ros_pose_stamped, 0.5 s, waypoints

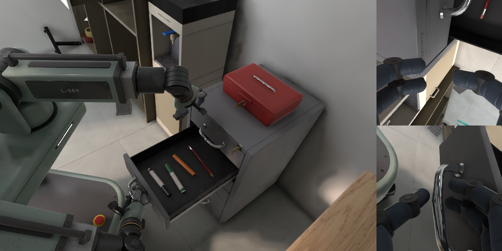R 353 95 31, -28 82 -50, 56 56 62, 19, tips 0 -20 146, 12 19 147, -12 14 146. L 505 360 226, 13 51 -85, -59 -65 -47, 27, tips 0 23 129, 12 -22 132, -12 -21 131. Camera 559 -245 810, -7 66 -74, 99 15 5
right_pose: {position: {x: 0.3534, y: 0.0951, z: 0.0309}, orientation: {x: -0.197, y: -0.842, z: -0.427, w: 0.264}}
right_gripper: {position: 0.0188}
right_thumb: {thumb_x: 0.0000, thumb_y: -0.0198, thumb_z: 0.1456}
right_index: {index_x: 0.0115, index_y: 0.0185, index_z: 0.1465}
right_middle: {middle_x: -0.0115, middle_y: 0.0136, middle_z: 0.1457}
left_pose: {position: {x: 0.5048, y: 0.3599, z: 0.2265}, orientation: {x: -0.909, y: 0.317, z: 0.025, w: 0.270}}
left_gripper: {position: 0.0268}
left_thumb: {thumb_x: 0.0000, thumb_y: 0.0225, thumb_z: 0.1293}
left_index: {index_x: 0.0115, index_y: -0.0218, index_z: 0.1317}
left_middle: {middle_x: -0.0115, middle_y: -0.0210, middle_z: 0.1306}

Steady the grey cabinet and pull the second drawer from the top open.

right_pose: {position: {x: 0.3610, y: 0.0794, z: 0.0412}, orientation: {x: -0.198, y: -0.843, z: -0.426, w: 0.262}}
right_gripper: {position: 0.0289}
right_thumb: {thumb_x: 0.0000, thumb_y: -0.0208, thumb_z: 0.1456}
right_index: {index_x: 0.0115, index_y: 0.0195, index_z: 0.1465}
right_middle: {middle_x: -0.0115, middle_y: 0.0299, middle_z: 0.1476}
left_pose: {position: {x: 0.4933, y: 0.2419, z: 0.1861}, orientation: {x: -0.941, y: 0.321, z: 0.006, w: 0.110}}
left_gripper: {position: 0.0260}
left_index: {index_x: 0.0115, index_y: -0.0214, index_z: 0.1303}
left_middle: {middle_x: -0.0115, middle_y: -0.0209, middle_z: 0.1305}
